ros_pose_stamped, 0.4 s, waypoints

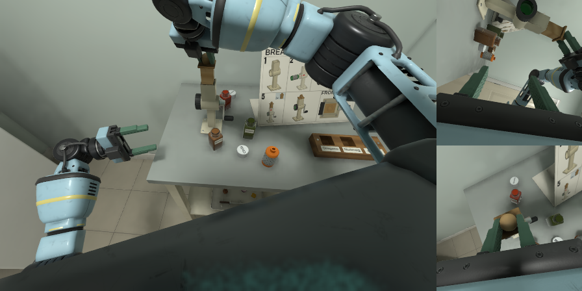R 621 -128 301, 49 -32 -81, -55 -83 0, 26. L 511 96 134, -1 -100 -1, 14 -1 99, 72. Base. Camera 132 -21 533, 58 -17 -80, -28 -96 0
right_pose: {position: {x: 0.6207, y: -0.1278, z: 0.3007}, orientation: {x: 0.910, y: -0.275, z: 0.298, w: 0.088}}
right_gripper: {position: 0.0264}
left_pose: {position: {x: 0.5108, y: 0.0958, z: 0.1337}, orientation: {x: 0.708, y: 0.046, z: -0.051, w: 0.703}}
left_gripper: {position: 0.0722}
base: {forward: 0.0000, left: 0.0000, turn_left: 0.000}

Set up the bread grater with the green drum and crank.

right_pose: {position: {x: 0.6200, y: -0.1300, z: 0.2977}, orientation: {x: 0.910, y: -0.275, z: 0.298, w: 0.088}}
right_gripper: {position: 0.0157}
left_pose: {position: {x: 0.5109, y: 0.0954, z: 0.1338}, orientation: {x: 0.708, y: 0.046, z: -0.051, w: 0.703}}
base: {forward: 0.0001, left: -0.0003, turn_left: 0.000}
